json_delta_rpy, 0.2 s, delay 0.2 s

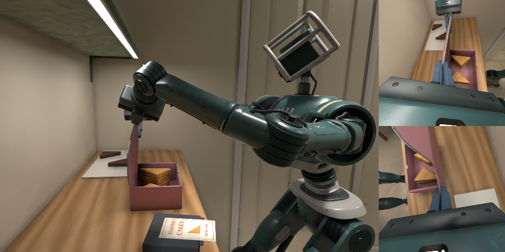R 623 -157 1034, 0 57 -82, 100 1 1, 2. L 608 87 1125, 22 -80 -56, -94 -1 -35, 3. Base. Camera 551 817 1224, -13 -98 -16, -99 13 2

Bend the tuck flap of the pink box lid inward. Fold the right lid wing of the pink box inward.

{"right": {"grip": 0.00}, "left": {"position": {"x": -4.2, "y": 0.8, "z": -3.8}, "rotation": {"roll": 0.2, "pitch": -7.6, "yaw": 0.5}, "grip": 0.00}}
